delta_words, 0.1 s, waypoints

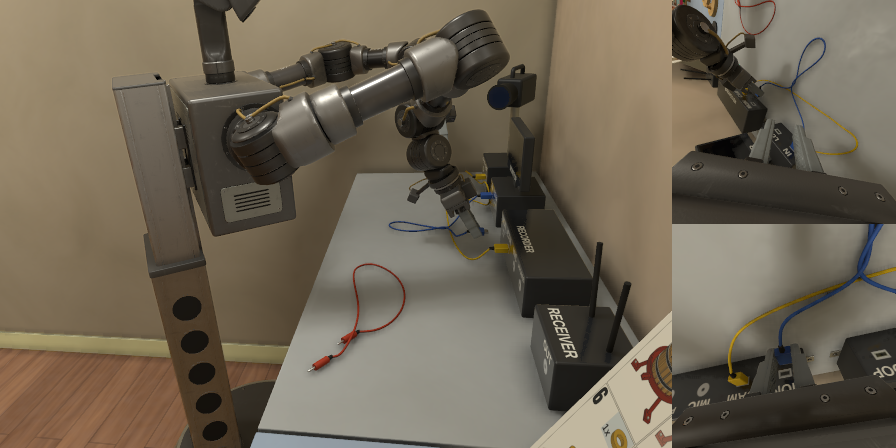R 279 493 1016, 49 87 -8, 17 -1 99, 20. L 254 367 1266, 3 71 -71, -3 71 71, 27. Base. Camera 1391, -3 41 91, 100 7 0

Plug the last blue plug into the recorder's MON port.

R right 17 up 2 near 10 tipaway 0 close 20 L right 0 ccw 1 B501500500
